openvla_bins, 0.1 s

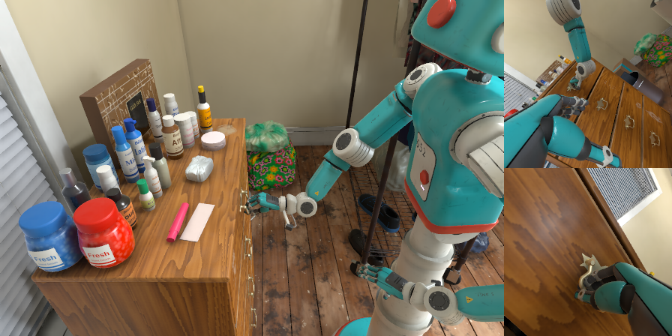R -10 124 925, -79 48 37, -61 -66 -45, 0, tips 10 28 83, 14 37 83, 3 34 83, -9 34 81, -18 38 73. L 289 270 765, -29 49 82, 59 77 -25, 63, tips 10 8 81, 14 -69 82, 3 -70 83, -8 -70 80, -19 -69 68. Camera 699, -5 -81 -58

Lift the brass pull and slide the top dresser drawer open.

130 127 127 128 127 129 0 130 138 119 128 122 124 129 125 126 128 127 127 129 127 128 128 128 128 128 128 128 255 128 128 128 128 128 128 128 128 128 128 128 128 128 128 128
